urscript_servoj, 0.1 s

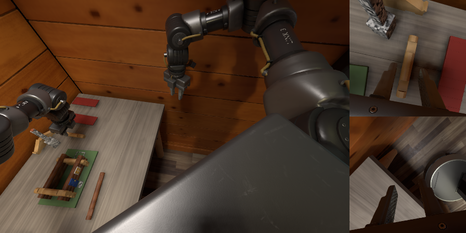R joints 103 39 -115 106 -72 6 45, 510 -298 1007, 0 0 -100, -94 -34 0, 36. L joints 81 2 -123 37 -62 -1 2, 706 235 868, 24 28 -93, 75 -66 0, 36. Torso joints 817. Base. Camera 112 -39 1502, 49 -30 -82, -53 -85 0
servoj([1.8043, 0.6890, -1.9989, 1.8460, -1.2548, 0.1008, 0.7917]) # right
rq_move(172) # right
servoj([1.4197, 0.0322, -2.1487, 0.6431, -1.0849, -0.0241, 0.0282]) # left
rq_move(172) # left
set_torso([0.817])
set_base([0.000, 0.000, 0.0000])

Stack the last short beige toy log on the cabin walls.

servoj([1.8038, 0.6891, -1.9990, 1.8445, -1.2543, 0.1014, 0.7903]) # right
servoj([1.4092, 0.0260, -2.1552, 0.6276, -1.0728, -0.0291, 0.0253]) # left
set_base([0.000, 0.000, 0.0004])
